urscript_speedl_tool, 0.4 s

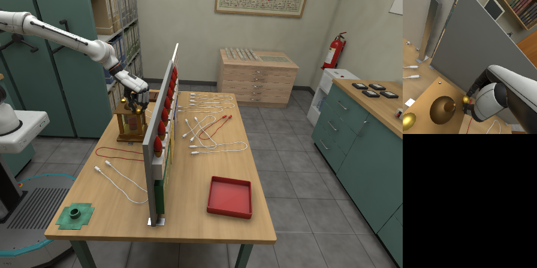R -273 561 994, -2 100 -10, 100 2 1, 8, tips 19 45 176, 22 87 179, 9 63 98, -14 58 88, -30 58 80. Base. Camera 753, 3 57 82, 100 -6 0

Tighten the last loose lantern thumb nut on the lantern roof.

speedl(in_tool([0.000, 0.000, 0.000, 0.00, 0.00, 0.00]), a=5)
rq_move(224)
set_thumb([-0.007, -0.043, 0.007])
set_index([-0.004, 0.039, 0.005])
set_middle([0.000, 0.000, 0.000])
set_ring([0.000, 0.000, 0.000])
set_little([0.000, 0.000, 0.000])
set_base([0.000, 0.000, 0.000])
